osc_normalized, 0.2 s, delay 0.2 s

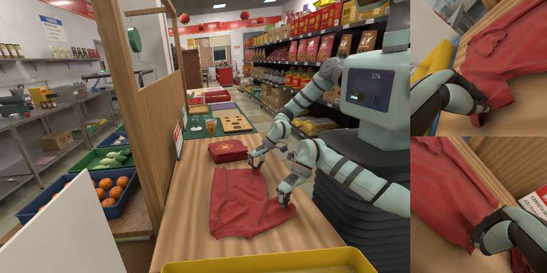R 446 -92 843, 0 -1 -100, 99 -13 0, 0, tips 14 38 102, 17 48 105, 4 45 104. L 421 149 845, 0 0 -100, -89 -45 0, 0, tips 12 -32 106, 17 -44 106, 4 -42 107. Base. Camera 664 670 1333, 0 -93 -37, -99 4 -10

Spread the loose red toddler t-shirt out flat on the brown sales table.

[-0.069, 0.025, -0.002, 0.001, -0.002, -0.021, 1.00, 0.000, 0.000, 0.000, 0.000, 0.000, 0.000, 0.000, 0.000, 0.000, -0.041, 0.028, -0.003, -0.001, 0.004, -0.021, 1.00, 0.000, 0.000, 0.000, 0.000, 0.000, 0.000, 0.000, 0.000, 0.000, 0.000, 0.000, 0.000]
